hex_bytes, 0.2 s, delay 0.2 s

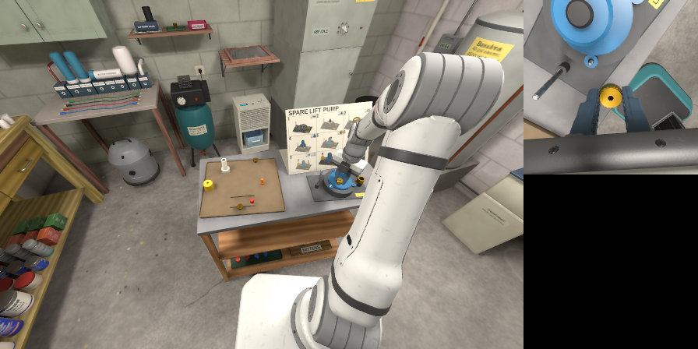R 323 589 511, 0 100 0, 73 0 -69, 25. Base. Camera 730, 0 74 67, 100 0 0

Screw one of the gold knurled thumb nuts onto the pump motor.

9728EB8667F78097E2D2E800800800
